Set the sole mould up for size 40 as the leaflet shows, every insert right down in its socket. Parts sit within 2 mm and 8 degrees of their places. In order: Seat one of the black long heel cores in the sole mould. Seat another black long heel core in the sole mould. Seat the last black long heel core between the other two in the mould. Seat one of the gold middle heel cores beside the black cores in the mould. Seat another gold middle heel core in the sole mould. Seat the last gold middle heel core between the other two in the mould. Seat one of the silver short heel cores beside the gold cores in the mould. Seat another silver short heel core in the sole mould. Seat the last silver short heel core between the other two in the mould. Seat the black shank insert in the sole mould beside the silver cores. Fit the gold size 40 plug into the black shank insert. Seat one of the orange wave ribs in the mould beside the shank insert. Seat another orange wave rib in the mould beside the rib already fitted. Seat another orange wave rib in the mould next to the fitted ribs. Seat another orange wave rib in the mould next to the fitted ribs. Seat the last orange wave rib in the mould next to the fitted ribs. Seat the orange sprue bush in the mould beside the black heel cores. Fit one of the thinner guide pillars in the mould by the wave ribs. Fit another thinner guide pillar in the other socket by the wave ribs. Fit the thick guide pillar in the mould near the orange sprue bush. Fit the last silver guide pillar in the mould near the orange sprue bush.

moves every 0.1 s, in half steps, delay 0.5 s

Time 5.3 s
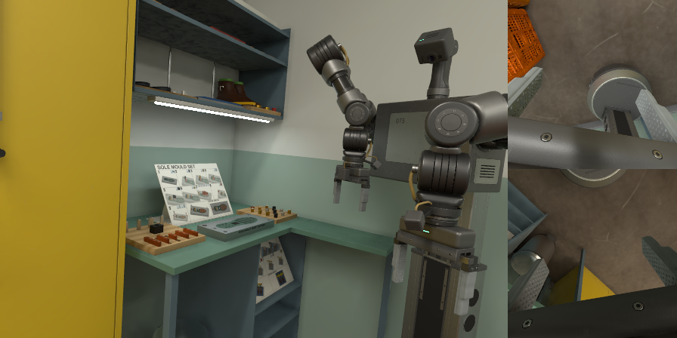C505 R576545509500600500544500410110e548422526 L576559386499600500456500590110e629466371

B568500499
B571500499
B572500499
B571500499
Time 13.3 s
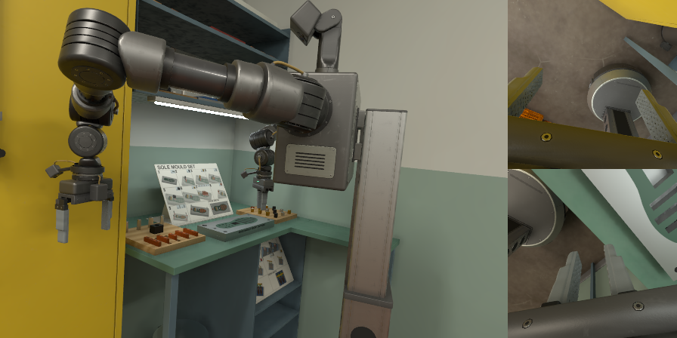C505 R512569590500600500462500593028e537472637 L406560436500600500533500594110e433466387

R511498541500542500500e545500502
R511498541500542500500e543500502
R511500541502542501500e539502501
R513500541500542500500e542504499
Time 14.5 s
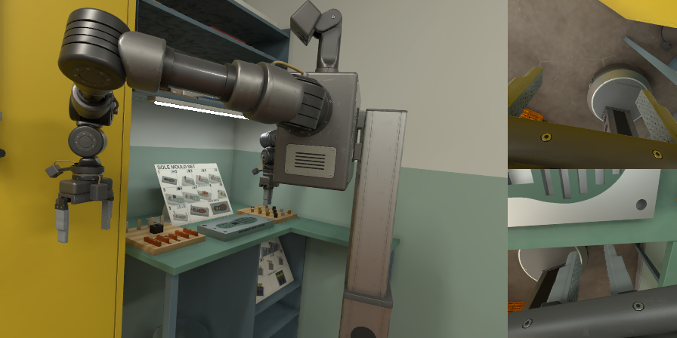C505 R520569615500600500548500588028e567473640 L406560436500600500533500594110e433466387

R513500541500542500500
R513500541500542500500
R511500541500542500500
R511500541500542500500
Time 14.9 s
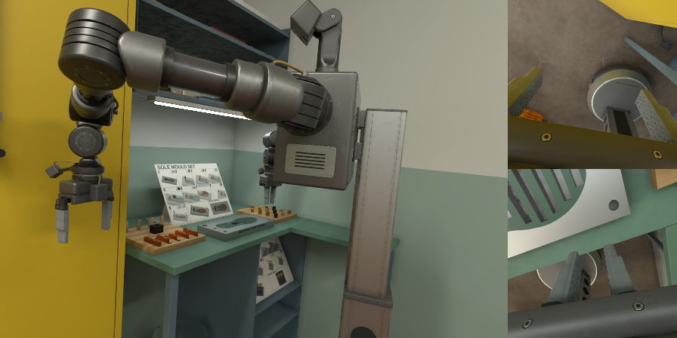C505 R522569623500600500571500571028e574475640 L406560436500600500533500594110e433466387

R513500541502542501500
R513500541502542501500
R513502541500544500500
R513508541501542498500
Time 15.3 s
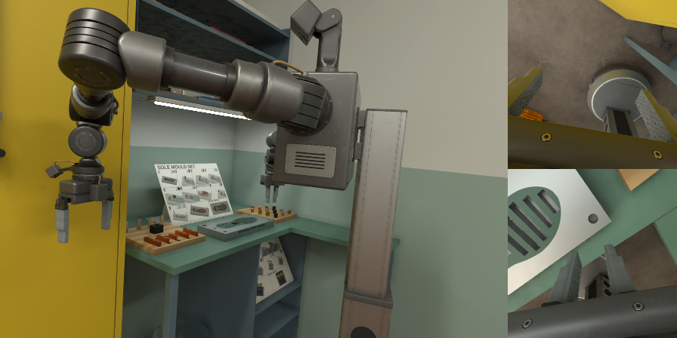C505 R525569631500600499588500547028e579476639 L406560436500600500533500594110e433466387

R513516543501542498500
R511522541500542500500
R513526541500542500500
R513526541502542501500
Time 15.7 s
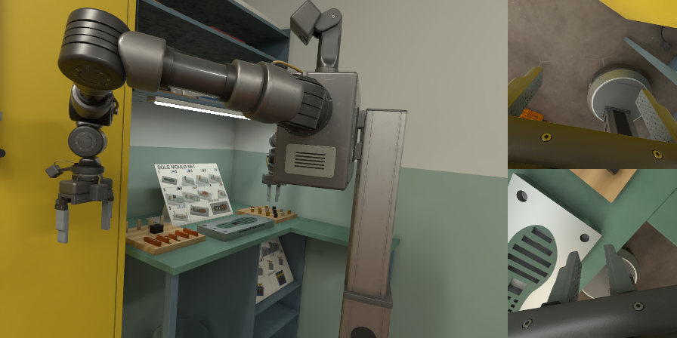C505 R528569640500600500599500516028e584477638 L406560436500600500533500594110e433466387

R513526543502542501500
R513526543502542501500
R513526541500542500500
R512524539500542500500
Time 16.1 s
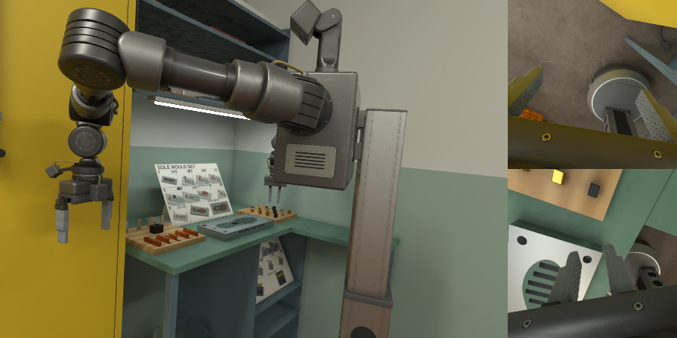C505 R530573649500600499599500486028e584478638 L406560436500600500533500594110e433466387

R508518529500534500500
R505512520502524501500
R504506509502514501500
R501502502500506500500
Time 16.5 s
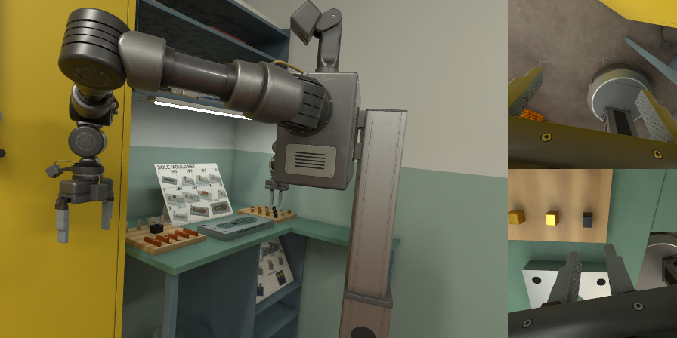C505 R532578656500600500592500462028e582478638 L406560436500600500533500594110e433466387

hold
hold
hold
R502510499
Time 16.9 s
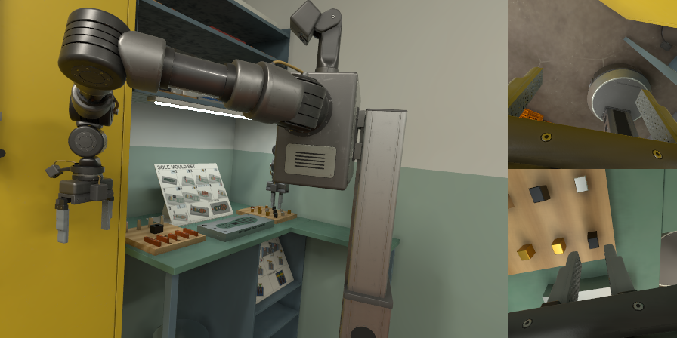C505 R534581662500600500582500443028e580479639 L406560436500600500533500594110e433466387

R504520499
R504532499
R502536501
R501534498
R501524498
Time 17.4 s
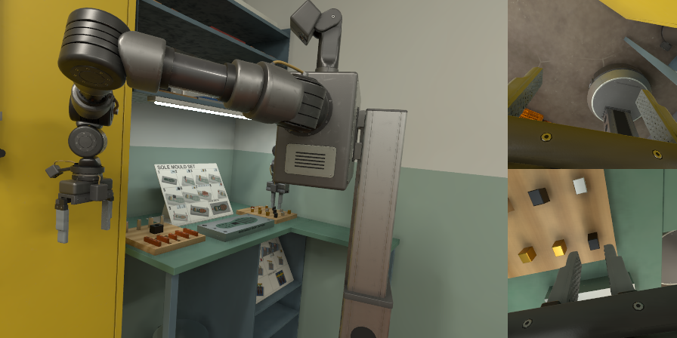C505 R534581662500600500581500442028e580479639 L406560436500600500533500594110e433466387

R500512500
hold
R500500500
R501500498500500500472
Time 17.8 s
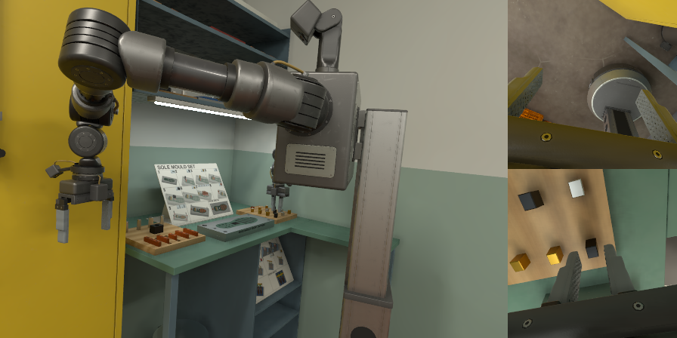C505 R534587662500600500581500442028e578480639 L406560436500600500533500594110e433466387

hold
hold
hold
hold
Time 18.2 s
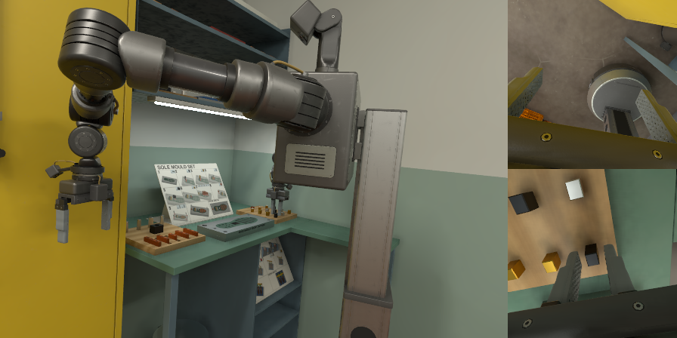C505 R534590662500600500581500442028e576481639 L406560436500600500533500594110e433466387

hold
R500496500
R500480500
R500460500
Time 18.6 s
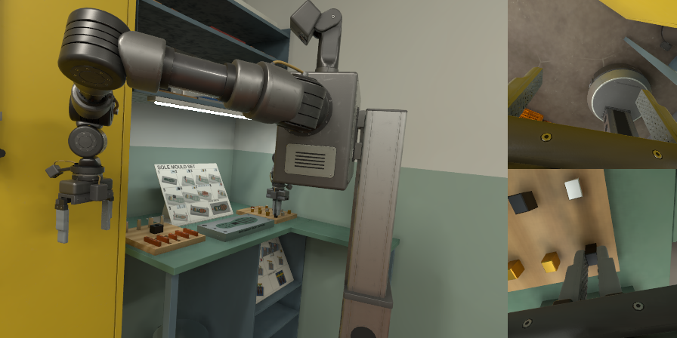C505 R535590662500600500581500442012e576481639 L406560436500600500533500594110e433466387

R500448500
R499448498
R491466489
R477486477
R455498454
R436500434
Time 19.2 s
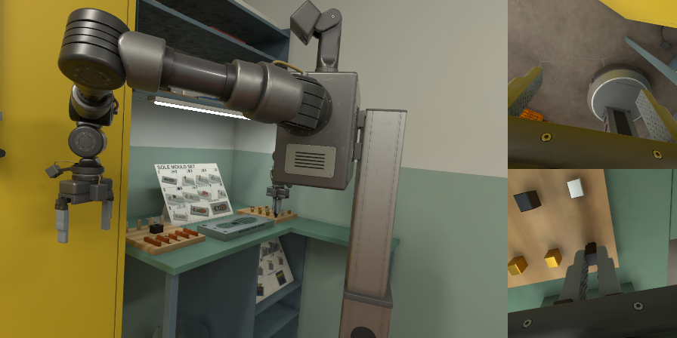C505 R534587662500600500581500442012e578480639 L406560436500600500533500594110e433466387

R425500420
R423500418
R423498418
R425500419
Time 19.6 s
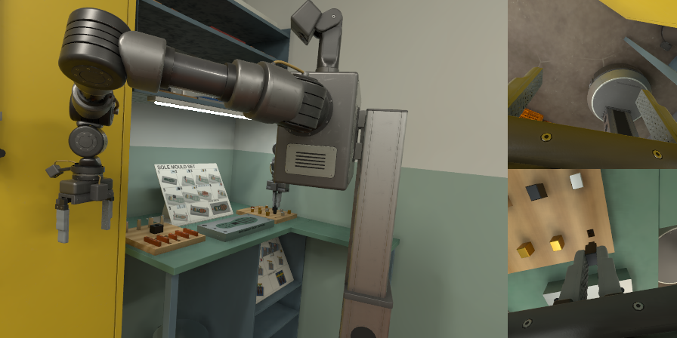C505 R532579659500600500581500442012e579479639 L406560436500600500533500594110e433466387

R425500420
R423500418
R423498418
R423498418
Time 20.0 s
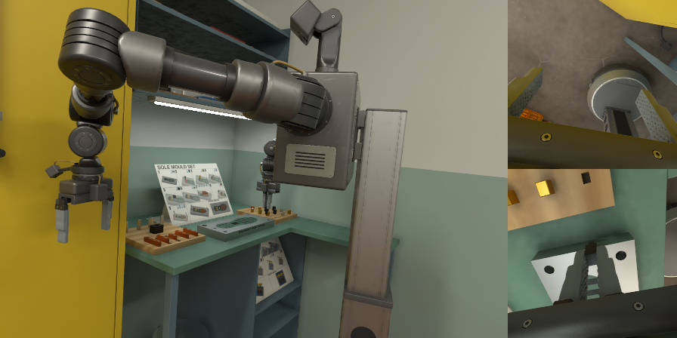C505 R519580645500600500581500442012e571479640 L406560436500600500533500594110e433466387

R425498420
R425500420
R425500420
R423500418e398502463
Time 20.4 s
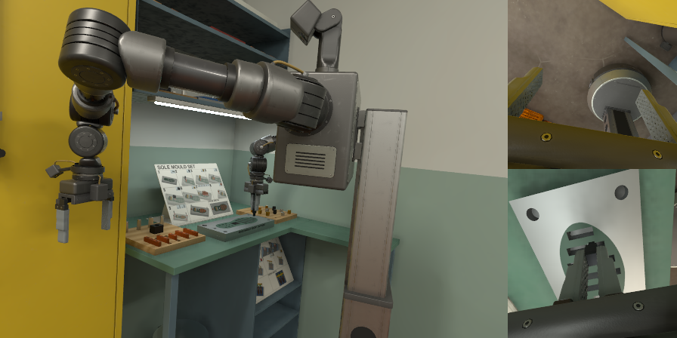C505 R504580629500600500581500442012e555480640 L406560436500600500533500594110e433466387

R423500418
R428498423
R444498440
R465498461
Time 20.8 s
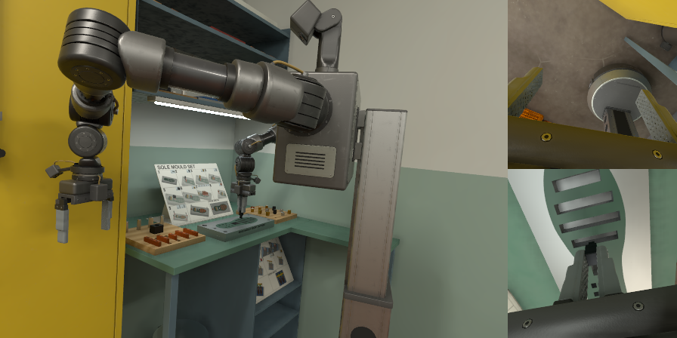C505 R489580613500600500581500442012e537481637 L406560436500600500533500594110e433466387

R484500483
hold
hold
hold
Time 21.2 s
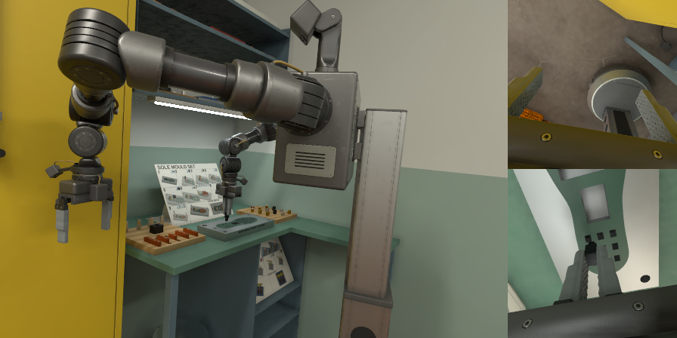C505 R472579596500600500581500442012e514482627 L406560436500600500533500594110e433466387

hold
R500502500
R502506501
R502508501
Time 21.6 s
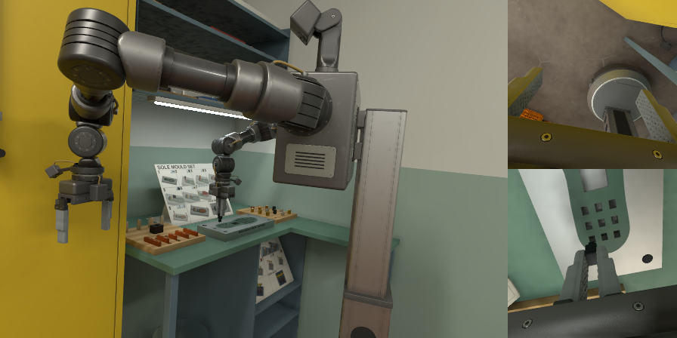C505 R469580592500600500581500442012e512483625 L406560436500600500533500594110e433466387

R502510501
R500512500
R500512500
R500510500
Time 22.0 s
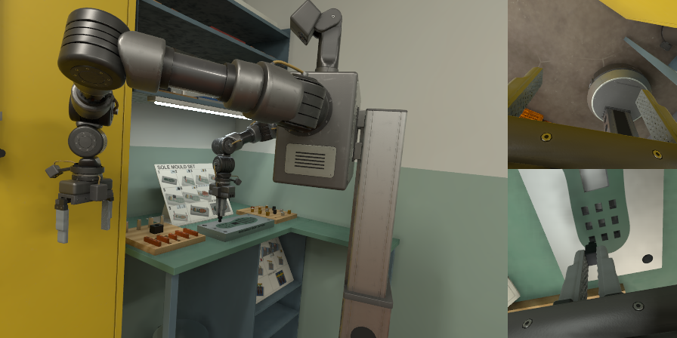C505 R469580592500600500581500442012e512483625 L406560436500600500533500594110e433466387

R500510500
R500512500
R500512500
R500512500
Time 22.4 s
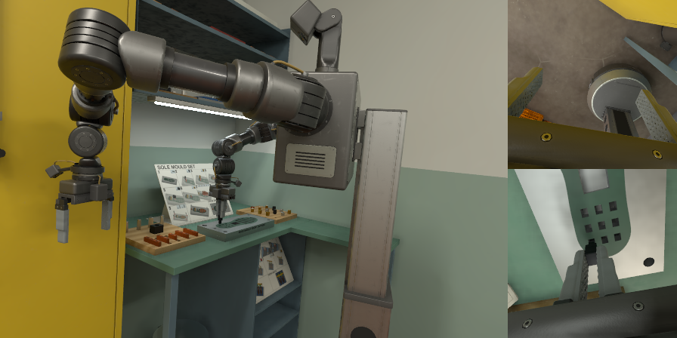C505 R469582592500600500581500442012e512484625 L406560436500600500533500594110e433466387

R500512500
R500510500
R502506501
R502502501500500500510
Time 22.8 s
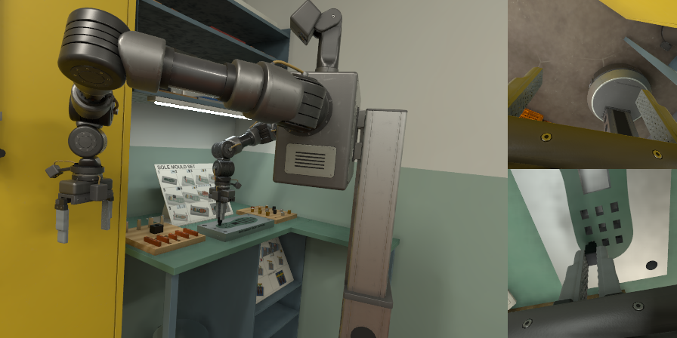C505 R469584592500600500581500442012e511486625 L406560436500600500533500594110e433466387

R501502498500500500508
hold
R500500500
hold
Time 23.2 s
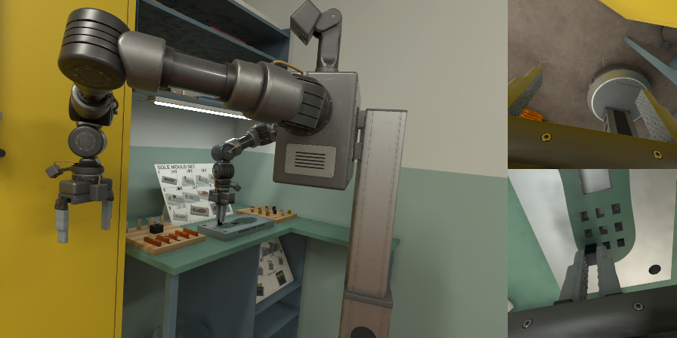C505 R469587592500600500581500442012e511487624 L406560436500600500533500594110e433466387

hold
hold
hold
hold
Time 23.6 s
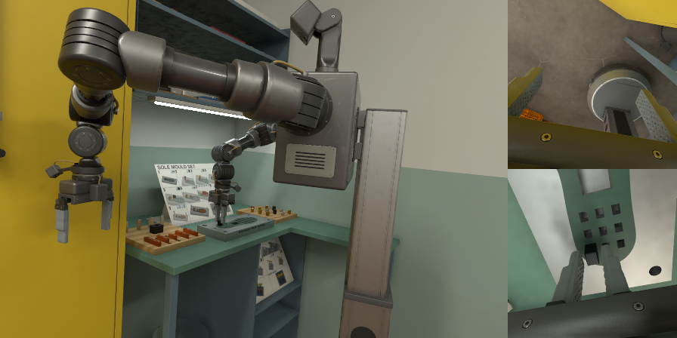C505 R469587592500600500581500442021e511488624 L406560436500600500533500594110e433466387

R501488498
R502478501
R507470512502500501500
R515472527502500499500
R531482552503500497500e531476521
R545494575505500495503
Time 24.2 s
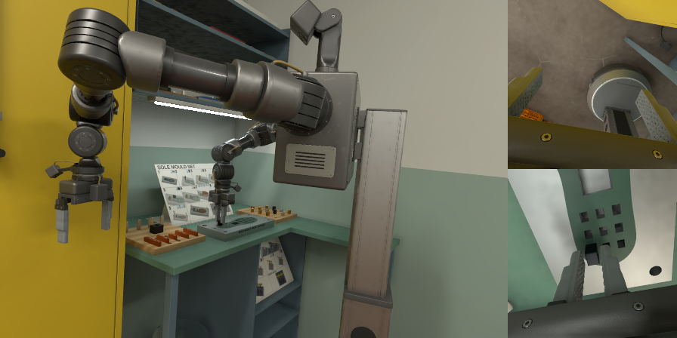C505 R469587592500600500581500442020e511487624 L406560436500600500533500594110e433466387

R553498590507500496500
R555500592507500496500
R553500592505500495500
R552500589505500495500
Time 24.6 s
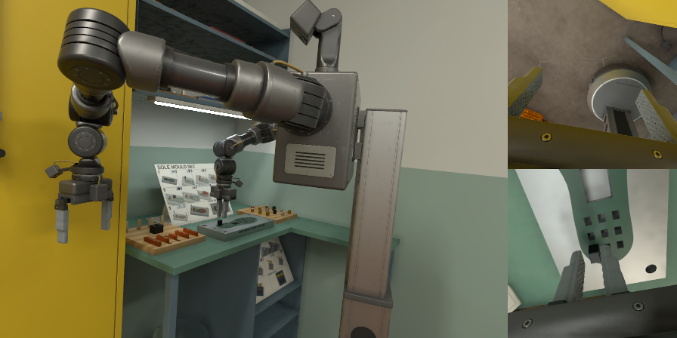C505 R471582596500600501581500442020e514485626 L406560436500600500533500594110e433466387

R552500588507500496500
R553500590508500494503e551490517
R553500590508500494500e548488514
R552500589507500496504
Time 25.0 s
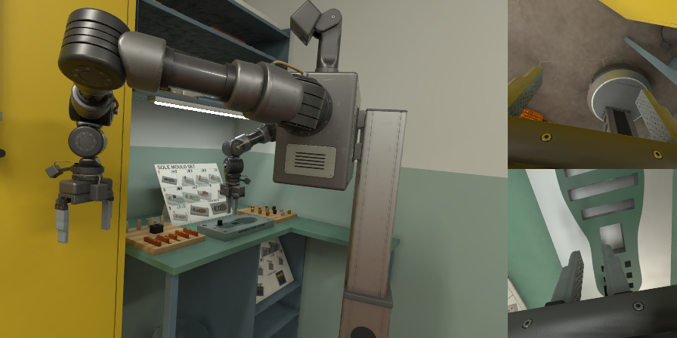C505 R483581615504600505581500442023e527482633 L406560436500600500533500594110e433466387

R552500588507500496500
R553500590507500496500
R553498592507500496500
R553500590507500496500
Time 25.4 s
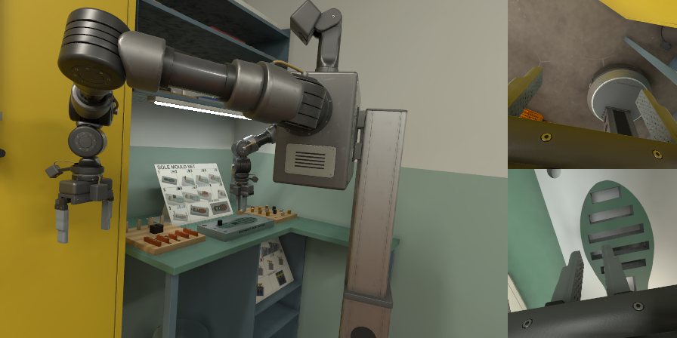C505 R493581633507599510581500442026e538480637 L406560436500600500533500594110e433465387

R552500588508500494500
R553502590508500494500
R552502589507500496500
R552504589507500496500
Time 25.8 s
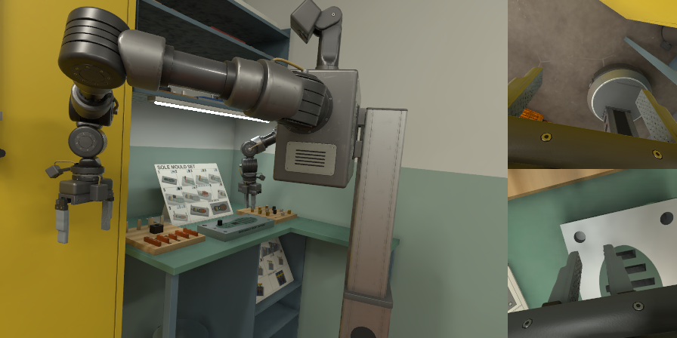C505 R502581649510599514582500442027e545480639 L406560436500600500533500594110e433465387

R553504590507500496500
R552504589507500496500
R553504590507500496500
R552504589507500496500
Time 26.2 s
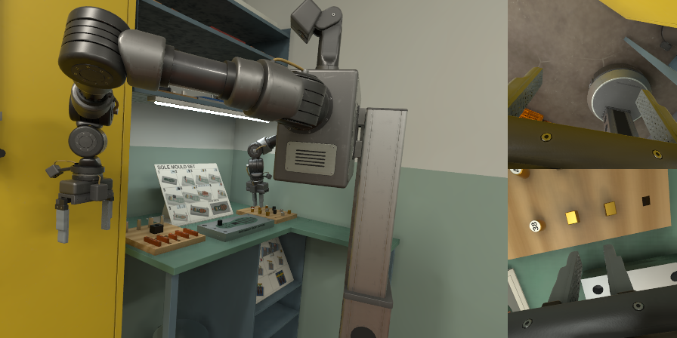C505 R512582667513597518582500442027e551480640 L406560436500600500533500594110e433465387

R552506589508500494500
R548504586508500494500
R537504567507500496500
R523502542
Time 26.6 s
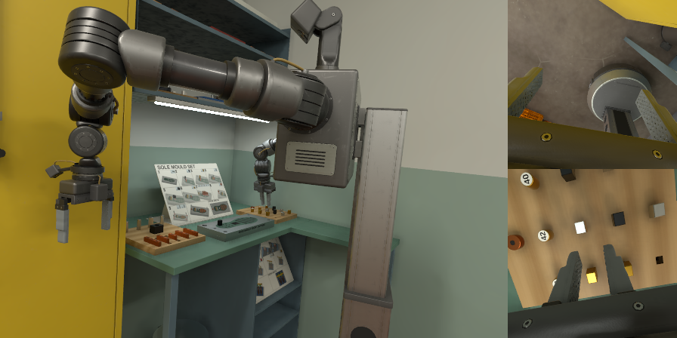C505 R523582685516596522581500442027e553482640 L406560436500600500533500594110e433465387

R511500520
hold
hold
R498500499
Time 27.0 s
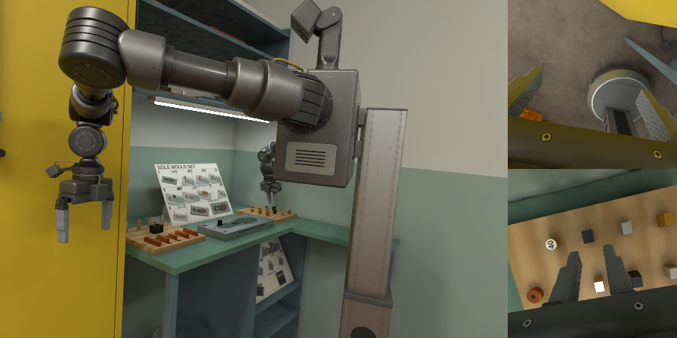C505 R533583702520594526581499442027e549487639 L406560436500600500533500594110e433465387

hold
hold
R501514498
R501526498
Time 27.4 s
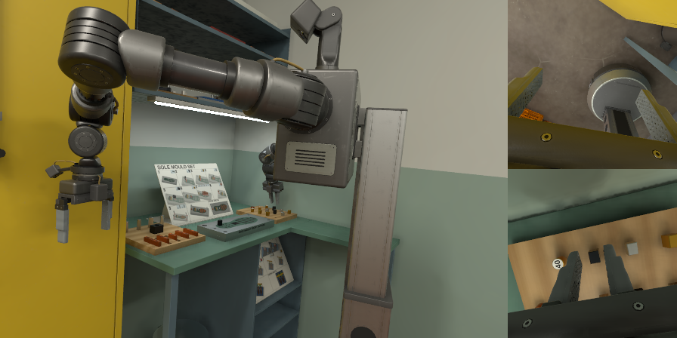C505 R535584706520594528581500442027e546489638 L406560436500600500533500594110e433465387

R499530498
R500526500
R500516500
hold
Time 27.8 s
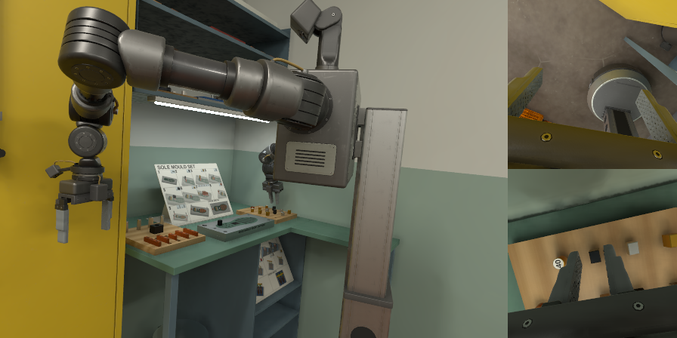C505 R535584706520594528581500442027e546490638 L406560436500600500533500594110e433465387

hold
R500498500500500500473
hold
R500500500
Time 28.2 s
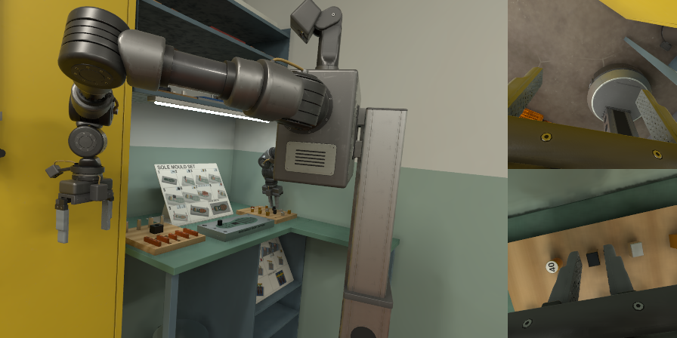C505 R535589706520594528581500442027e544494637 L406560436500600500533500594110e433465387

hold
hold
hold
hold
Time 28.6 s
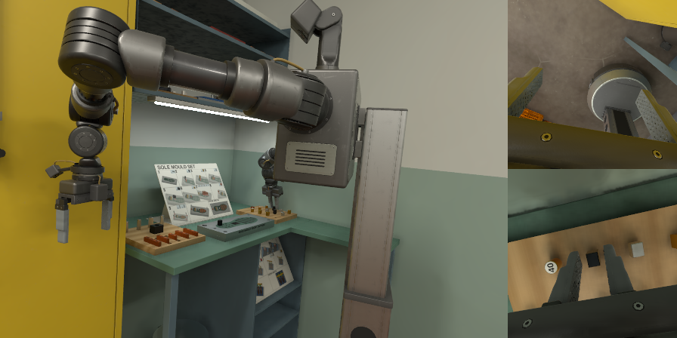C505 R535590706520594528581500442026e543495636 L406560436500600500533500594110e433465387

R500492500
R500482500
R500468500
R499460498
R495454488
R487456471
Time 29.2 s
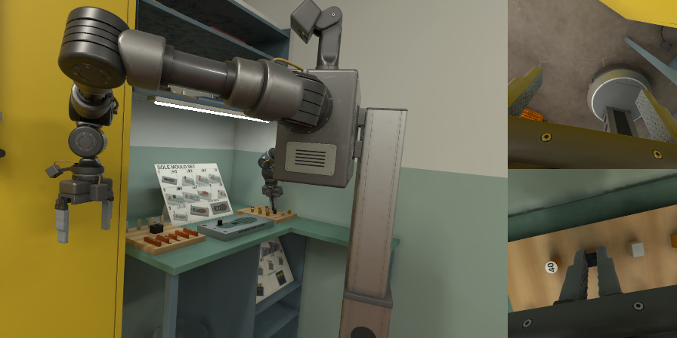C505 R535590706520594528581500442012e543495636 L406560436500600500533500594110e433465387

R474464445
R462474423
R455484408
R454494406
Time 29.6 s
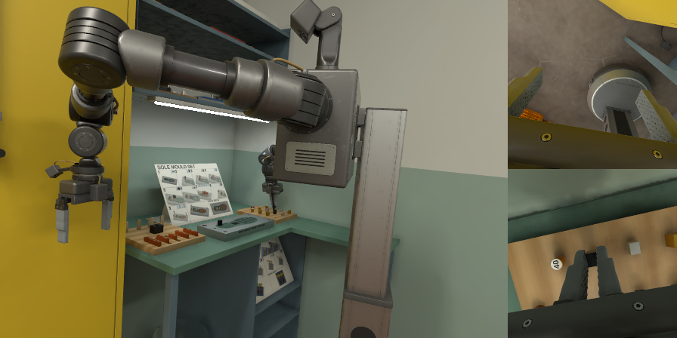C505 R535583705520594528581500442012e548488638 L406560436500600500533500594110e433465387

R454500406
R454502406e484490499
R454502404
R453500403
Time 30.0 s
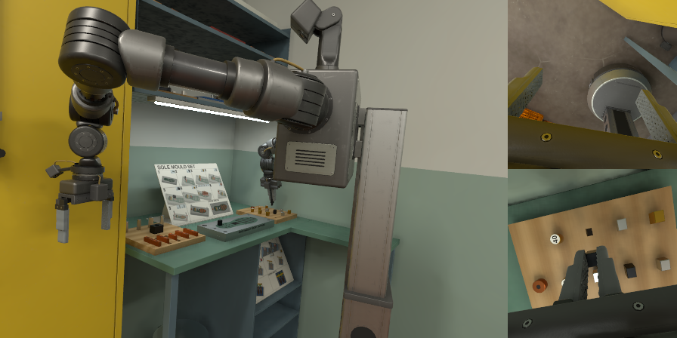C505 R530577696520594528581500442012e554482640 L406560436500600500533500594110e433465387

R454500406
R454500406
R453502408e440490491
R454502406e432484489
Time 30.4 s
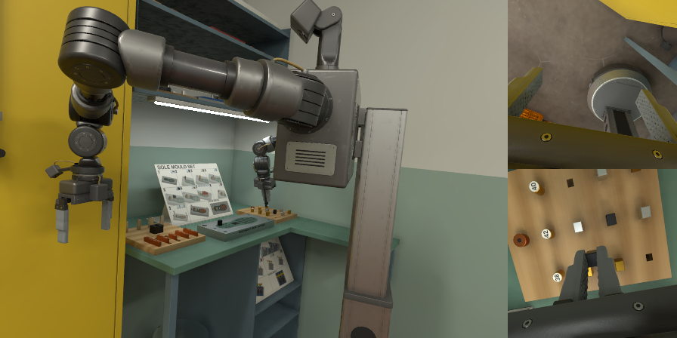C505 R521576678520594528582500442012e556480640 L406560436500600500533500594110e433465387

R453498408e424484483
R456498406e426492481 Le499494502
R454498406e420486475
R456504406e415490470
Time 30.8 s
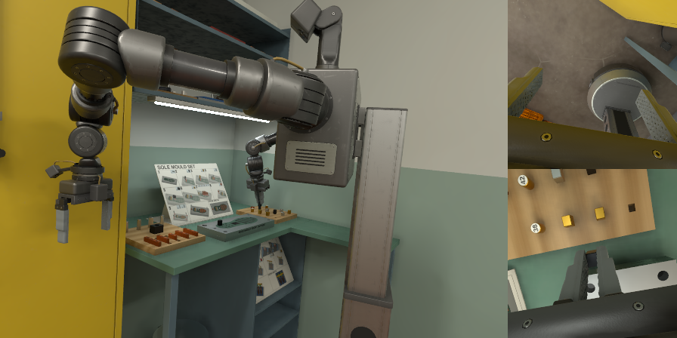C505 R512576659520594528581500442012e549480639 L406560436500600500533500594110e432465387

R451498407e414492465
R454500406e412492458 Le501502498
R454500406e412488452 Le500502500
R454500406e415492449
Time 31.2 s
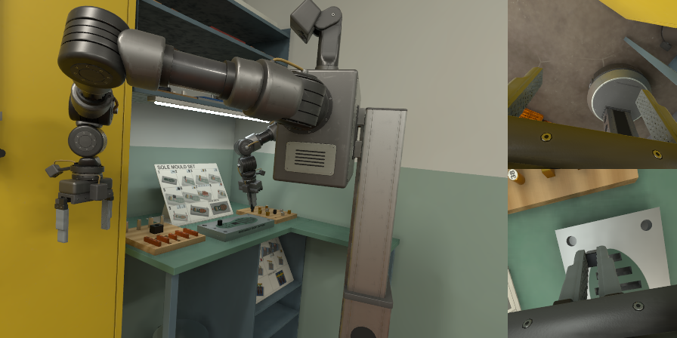C505 R502576638520594528581500442012e531476635 L406560436500600500533500594110e433465387

R456504406e420502446
R456508406e417498435 Le500502500
R455516408e418504431
R455520410e425512429
